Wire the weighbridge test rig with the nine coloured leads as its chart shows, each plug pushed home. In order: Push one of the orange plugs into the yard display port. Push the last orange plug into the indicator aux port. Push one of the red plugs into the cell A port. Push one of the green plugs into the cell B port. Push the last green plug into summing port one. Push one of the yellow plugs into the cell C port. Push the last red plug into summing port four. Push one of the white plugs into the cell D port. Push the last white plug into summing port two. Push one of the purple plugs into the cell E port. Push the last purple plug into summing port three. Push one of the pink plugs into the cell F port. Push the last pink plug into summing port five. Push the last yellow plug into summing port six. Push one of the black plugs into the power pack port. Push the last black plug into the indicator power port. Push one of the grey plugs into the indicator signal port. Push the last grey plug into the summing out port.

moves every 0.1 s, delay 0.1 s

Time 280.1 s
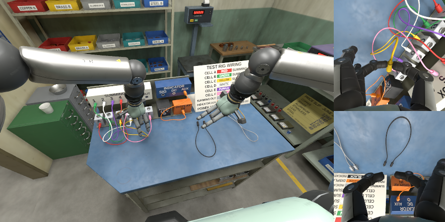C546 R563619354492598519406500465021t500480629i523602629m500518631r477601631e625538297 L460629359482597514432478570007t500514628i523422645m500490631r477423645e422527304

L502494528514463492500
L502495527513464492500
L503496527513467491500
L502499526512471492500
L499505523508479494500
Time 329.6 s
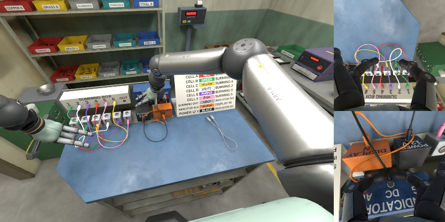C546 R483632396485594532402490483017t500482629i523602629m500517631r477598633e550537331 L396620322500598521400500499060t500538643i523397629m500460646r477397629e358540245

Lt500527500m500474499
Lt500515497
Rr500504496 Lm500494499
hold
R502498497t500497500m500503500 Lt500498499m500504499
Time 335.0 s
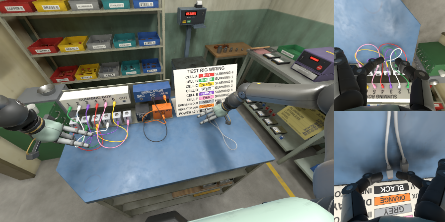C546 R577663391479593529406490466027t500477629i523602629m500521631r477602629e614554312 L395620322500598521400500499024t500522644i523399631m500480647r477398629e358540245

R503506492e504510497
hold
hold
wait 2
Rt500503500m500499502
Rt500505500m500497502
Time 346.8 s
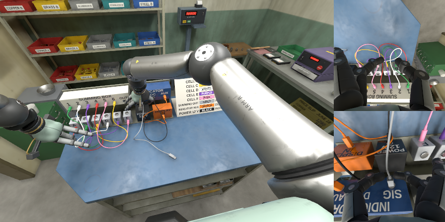C546 R466632392494594533401499483017t500481629i523596634m500516630r477596634e527538326 L396620322500598521400500499024t500522644i523399631m500480647r477398629e358540245

Ri500504497r500505496
Rt500504500m500497501r500503497
Rt500505500i500501499m500496501
Rt500505500m500495500r500501499
Rt500504500m500495500
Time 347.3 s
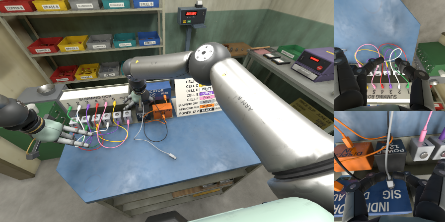C546 R466632392494594533401499483011t500485629i523602630m500513631r477602629e527538326 L396620322500598521400500499024t500522644i523399631m500480647r477398629e359540245

Rt500504500m500495500
Rt500504500m500495500
Rt500504500m500495500
Rt500501498i500501499m500496498r500500501
Rt500504497i500499501m500492495r500498502
Rt500507495i500495504m500487492r500494505
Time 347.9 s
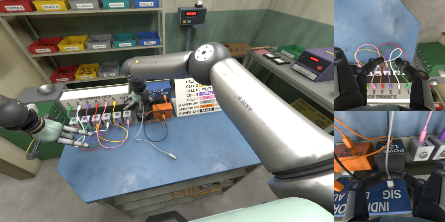C546 R466632392494594533401499483003t500488630i523601631m500509632r477603629e527538326 L396620322500598521400500499024t500522644i523399631m500480647r477398629e359540245

R501499500t500508495i500493506r500494505
R500497501500499499500i500493506r500494505
R500496503500497499500i500494505r500494505
R500497505501496500500i500494504r500493505
R500498508501497501500r500493505
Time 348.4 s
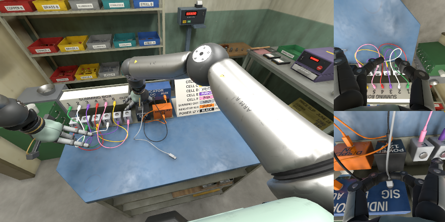C546 R465632393494594533402501481001t500489629i523593637m500507631r477595635e526538325 L396620322500598521400500499024t500522644i523399631m500480647r477398629e359540245

R500498511r500493504e493510499
R499497512i500496502r500493504e493512499
R500498508500499500500i500495503r500493504
R501497505i500495503r500493504
R501497502i500495502
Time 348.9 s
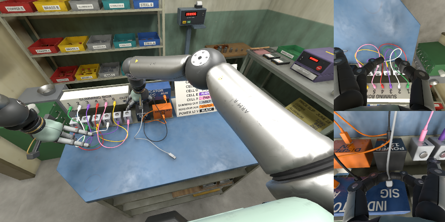C546 R465632395493594532403500478001t500489628i523586641m500507631r477585642e525541326 L396620322500598521400500499024t500522644i523399631m500480647r477398629e358540246

R502497500
hold
Ri500496502r500499500
hold
hold
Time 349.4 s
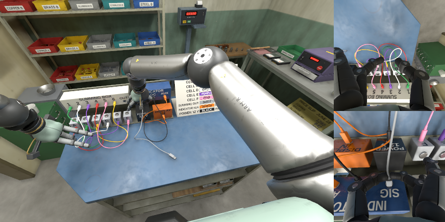C546 R465632394493594533403500478001t500489628i523581644m500507631r477580645e526540326 L396620322500598521400500499024t500522644i523399631m500480647r477398629e359540245

Rt500505497i500501499m500491494r500502499
Rt500499499i500511494m500500497r500511494
Rt500491501i500517490m500510499r500514492
Rt500489500i500518489m500513500r500514492
Rt500488501i500513491m500513501r500513491
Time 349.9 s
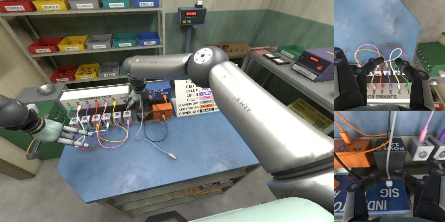C546 R465632394493594533403500477008t500486628i523590638m500512629r477590639e526540326 L396620322500598521400500499024t500522644i523399631m500480647r477398629e359540245

Rt500490501i500510492m500507501r500511492
Rt500496500
Rt500499500
hold
Rr500502498
R502498497
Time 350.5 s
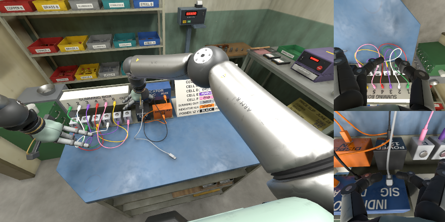C546 R465632394493594533403500477027t500476628i523603629m500521630r477601631e526540326 L396620322500598521400500499024t500522644i523399631m500480647r477398629e359540245

R502495494
R503489490
R505481485500499500500t500501500r500503497
R507476479500496498500
R509476472500492496500
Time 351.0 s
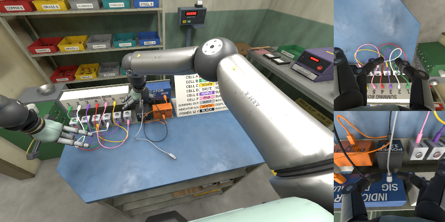C546 R466626389493594533403501476027t500477629i523603629m500521630r477601631e530536326 L396620322500598521400500499024t500522644i523399631m500480647r477398629e359540245

R511482470500484493500
R513491472499475490500e508480496
R515500475498468487500e503483495
R515505479497465486500e500487495
R515507480496463486500
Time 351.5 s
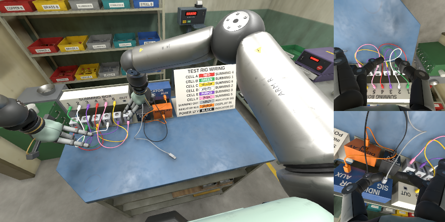C546 R472621375496595529423516438026t500477629i523603629m500521630r477601631e537523325 L396620322500598521400500499024t500522644i523399631m500480647r477398629e358540245

R515507479496461486500
R515507479496461487500
R516507479496461488500
R516508480495460488500e501497499
R515507480494460489500e500498499
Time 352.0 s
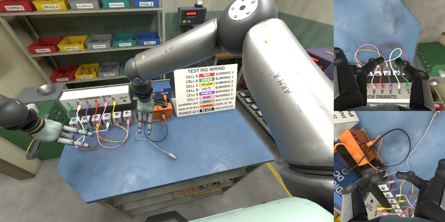C546 R480625364502598522490522403026t500477629i523603629m500521630r477601631e538517323 L396620322500598521400500499024t500522644i523399631m500480647r477398629e359540245

R515508479494461490500e502501501
R515507480494461490500e502502502
R515507480493460491500e501501501
R515508480493460491500e502503502
R515508479492460492500
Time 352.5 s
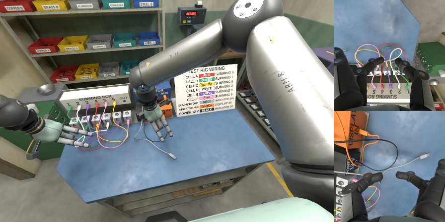C546 R487630353508599513563505423026t500477629i523603629m500521630r477601631e540516323 L396620322500598521400500499024t500522644i523399631m500480647r477398629e358540245

R514507479491461493500e502504502
R515507479491460493500e502504502
R515507480491460494500e499501500
R515507480490460494500e501504502
R514507479489460495500e500504502
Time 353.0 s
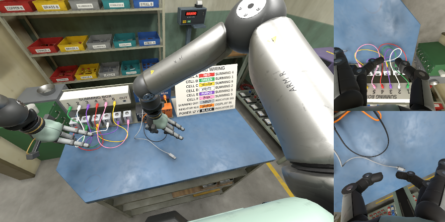C546 R495634342515599506598486488026t500477629i523603629m500521630r477601631e542516323 L396620322500598521400500499024t500522644i523399631m500480647r477398629e358540245

R515508479489461496500e500502501
R515508479489460496500e502506503
R515509480488461497500
R514511482489465498500e501509504
R512516485491472499500e502516507
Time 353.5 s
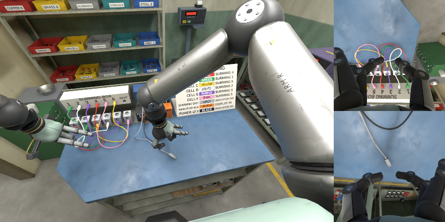C546 R502639331521598498578485560026t500477629i523603629m500521630r477601631e543519325 L396620322500598521400500499024t500522644i523399631m500480647r477398629e358540245

R509524488494481499500e498522508
R507528492496489499500e498528509
R505528495e500531509
R503520497
R502509498500500501500
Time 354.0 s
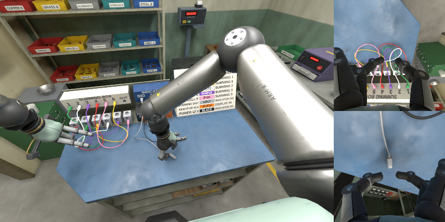C546 R506653326523597495560490579026t500477629i523603629m500521630r477601631e543531329 L396620322500598521400500499024t500522644i523399631m500480647r477398629e358540245

hold
hold
hold
hold
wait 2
R506510503496500494500e490520502
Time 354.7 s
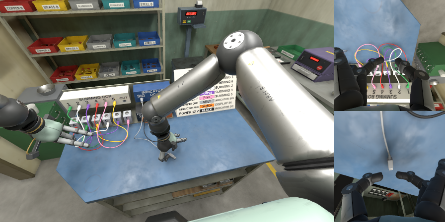C546 R506654326523597495560490579026t500477629i523603629m500521630r477601631e544533329 L396620322500598521400500499024t500522644i523399631m500480647r477398629e358540245

R510521505492500489500e480533502
R507522504494500492500e483529501
R502517502498500497500e487518499
R497510502
R493503504
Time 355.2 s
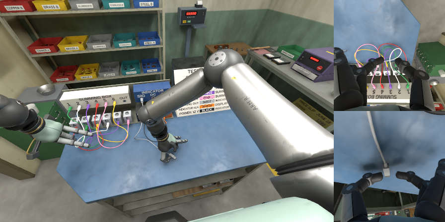C546 R509663328534593487559490580026t500477629i523603629m500521630r477601631e538544330 L396620322500598521400500499024t500522644i523399631m500480647r477398629e359540245

R494503504
R496506503
hold
R501501500
Rt500499501
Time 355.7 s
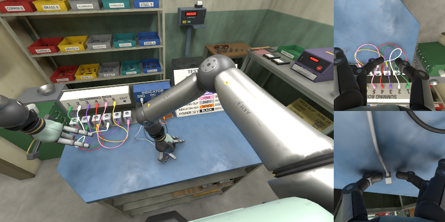C546 R506666330533593487559490580026t500478628i523603629m500521630r477601631e534547329 L396621322500598521400500499024t500522644i523399631m500480647r477398629e359540245

hold
hold
R502501499
R503501498t500499502
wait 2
Rt500500501m500498500r500502498
Rt500504501m500495500
hold
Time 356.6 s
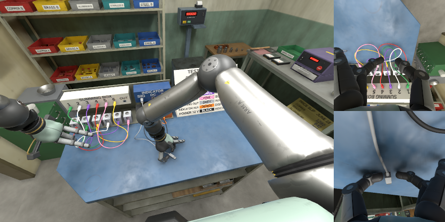C546 R506666330533594487559490580025t500478628i523603629m500520630r477600631e535546330 L396621322500598521400500499024t500522644i523399631m500480647r477398629e359540245

Rm500495500
Rt500503501m500495500
Rm500495500
Rt500503500m500495500
Rt500503500m500495500
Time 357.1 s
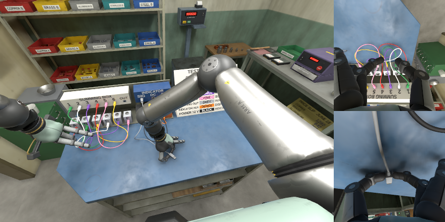C546 R506666330533594487559490580013t500483629i523603629m500513631r477600632e535546330 L396620322500598521400500499024t500522644i523399631m500480647r477398629e359540245

Rt500501499i500499501m500496498
Rt500507496i500495504m500486491r500499500
Rt500513492i500494505m500478484r500497503
R502501499t500515491i500494505m500477482r500494504
R502499499t500516491i500494505m500476483r500495504
R502491499i500494505r500494504
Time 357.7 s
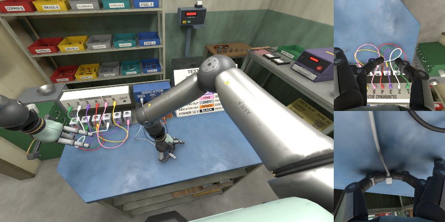C546 R506666330533594487559490580009t500484628i523597634m500510629r477594636e535547330 L396620322500598521400500499024t500522644i523399631m500480647r477398629e358540245

R502479499t500515492i500493505m500477485r500493504
R502462499t500511494i500493504m500482489r500493504
R501453499t500507496i500493504m500487493r500493504
R501467499t500508496i500493504m500486492r500493504
R501488499t500510495i500493504m500484490r500493504
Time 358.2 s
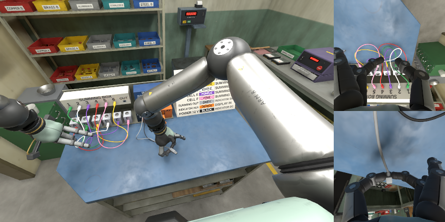C546 R506650330533594488559490580009t500485628i523587640m500511630r477585642e538536329 L396620322500598521400500499024t500522644i523399631m500480647r477398629e358540245

Rt500509495i500493504m500485491
Rt500507496m500488493
Ri500497501
hold
R501498499503505500500i500499500
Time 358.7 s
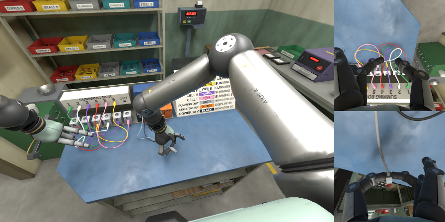C546 R506649330533593487559490580009t500484628i523579645m500511630r477579645e539534329 L396621322500598521400500499024t500522644i523399631m500480647r477398629e358540245

R501498501507515500500
R500497503510523500500
R500496505513529501500
R499496505514533502500t500509495i500499500m500485491
R499496505515536502500t500511494m500483489
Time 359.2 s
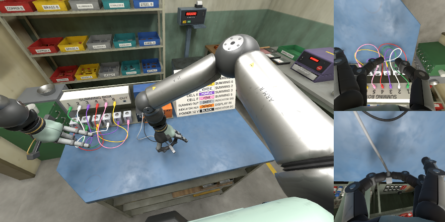C546 R505647332528596492585479549009t500484628i523578645m500511630r477579645e543535330 L396620322500598521400500499024t500522644i523399631m500480647r477398629e358540245

R499495505514537502500t500512493m500481487
R499495505514537503500t500514492m500478485e510496500
R500496505513537504500t500515490m500476482e509492499
R499495505512537505500t500516489m500475481e512496500
R499495505512538506500e513502501
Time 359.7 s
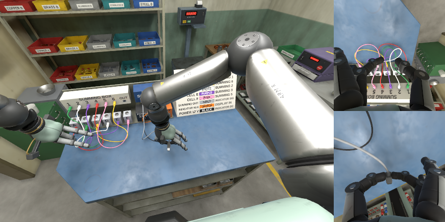C546 R504645335520598500596481478008t500485628i523577645m500511630r477579645e550534330 L396620322500598521400500499024t500522644i523399631m500480647r477398629e358540245

R500496506511538506500
R500496506510538507500
R499496505509538507500
R499495505509538508500
R499495505508538508500
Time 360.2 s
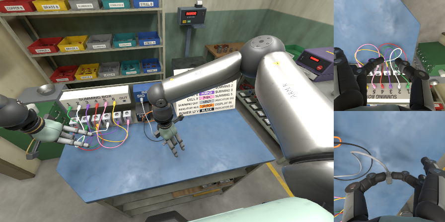C546 R503643339510599508557501418008t500485628i523577645m500511630r477579645e559536331 L396620322500598521400500499024t500522644i523399631m500480647r477398629e358540245

R499496505507538509500
R499496505506538510500e512505500
R500495505506538511500e513503499
R499495505505537511500
R499495505504538512500
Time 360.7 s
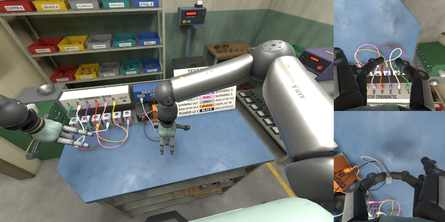C546 R502640342501599517487517402008t500485628i523577645m500511630r477579645e566538331 L396620322500598521400500499024t500522644i523399631m500480647r477398629e358540245

R499496505504538512500
R499496505503538513500
R499496505502537514500
R500496505501536514500e511507499
R500496505501535514500e512505498
